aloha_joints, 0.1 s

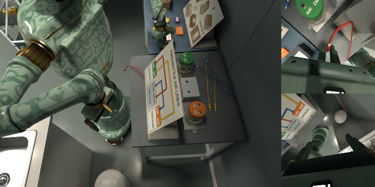R joints 129 61 -110 115 -107 117 -167, 372 -294 1321, 0 0 -100, 0 -100 0, 110. L joints 67 76 -90 127 84 -76 50, 352 315 1062, 21 -7 -97, -47 -88 -4, 14. Torso joints 512. Base. Camera 630 -444 1959, -25 39 -89, 89 45 -5
[1.168, 1.323, -1.572, 2.224, 1.457, -1.332, 0.878, 0.12, 2.260, 1.065, -1.920, 2.005, -1.873, 2.040, -2.923, 1.00, 0.512, 0.000, 0.000, 0.000]

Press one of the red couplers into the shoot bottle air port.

[1.132, 1.363, -1.538, 2.186, 1.313, -1.144, 0.867, 0.00, 2.260, 1.064, -1.920, 2.005, -1.873, 2.040, -2.923, 1.00, 0.512, 0.000, 0.000, 0.000]
